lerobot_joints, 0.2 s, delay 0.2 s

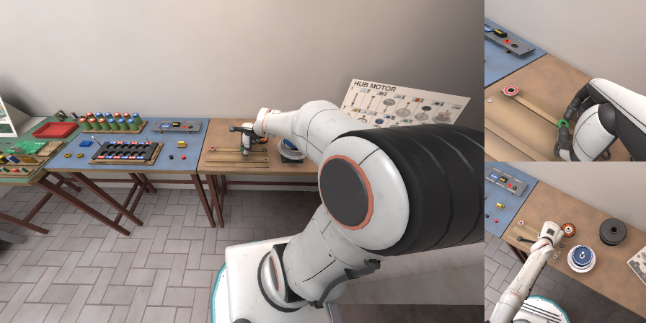R joints 1 -4 127 16 24 -16, 580 55 855, 1 21 -98, 100 -8 -1, 6, tips 24 46 154, 25 84 157, 9 62 94, -14 58 84, -30 58 76. Torso joints 352. Base. Head -9 49. Camera 18 145 1415, 65 -10 -75, -15 -99 0
{"j1.pos": 1.3, "j2.pos": -3.8, "j3.pos": 126.8, "j4.pos": 16.1, "j5.pos": 23.8, "j6.pos": -16.5, "grip.pos": 4, "thumb_x.pos": 24.3, "thumb_y.pos": 45.8, "thumb_z.pos": 154.4, "index_x.pos": 25.3, "index_y.pos": 84.5, "index_z.pos": 156.9, "middle_x.pos": 9.3, "middle_y.pos": 61.8, "middle_z.pos": 93.6, "ring_x.pos": -14.0, "ring_y.pos": 57.7, "ring_z.pos": 83.7, "little_x.pos": -30.2, "little_y.pos": 57.6, "little_z.pos": 75.7, "t1.pos": 351.6, "forward.pos": 0.0, "left.pos": 0.0, "turn_left.pos": 0.0, "pan.pos": -8.7, "tilt.pos": 48.8}

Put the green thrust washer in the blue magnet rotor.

{"j1.pos": 8.0, "j2.pos": -9.2, "j3.pos": 123.1, "j4.pos": 13.7, "j5.pos": 36.1, "j6.pos": -24.2, "grip.pos": 0, "thumb_x.pos": 24.5, "thumb_y.pos": 51.7, "thumb_z.pos": 152.2, "index_x.pos": 26.3, "index_y.pos": 79.1, "index_z.pos": 154.3, "middle_x.pos": 9.3, "middle_y.pos": 62.8, "middle_z.pos": 89.2, "ring_x.pos": -14.2, "ring_y.pos": 59.8, "ring_z.pos": 80.4, "little_x.pos": -30.1, "little_y.pos": 58.4, "little_z.pos": 73.2, "t1.pos": 351.6, "forward.pos": 0.1, "left.pos": 0.0, "turn_left.pos": 0.0, "pan.pos": -8.6, "tilt.pos": 48.8}
